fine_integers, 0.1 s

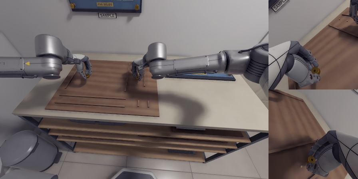R 648 45 48, 0 0 -100, 77 64 1, 18, tips 16 34 134, 26 68 135, 7 68 136, -11 44 66. L 576 315 102, -1 0 -100, -100 9 1, 17, tips 16 -32 135, 26 -66 135, 6 -66 135, -11 -47 60. Base. Camera 134 10 513, 66 7 -75, 11 -99 0
64826,4497,4768,13352,28420,80,1808,1584,3390,13386,2599,6792,13538,683,6844,13560,-1051,4357,6574,57625,31497,10172,21091,-23182,-133,1725,1552,-3241,13469,2570,-6566,13538,644,-6605,13530,-1111,-4708,6029,0,0,0

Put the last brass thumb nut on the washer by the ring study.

64828,4545,7641,13339,28428,68,353,1589,4016,13276,2532,6425,13435,672,6361,13365,-1051,4458,6274,57600,31492,10207,21094,-23184,-130,274,1252,-4341,13169,2439,-5963,13353,626,-6107,13332,-1110,-4716,6032,5,-19,-1
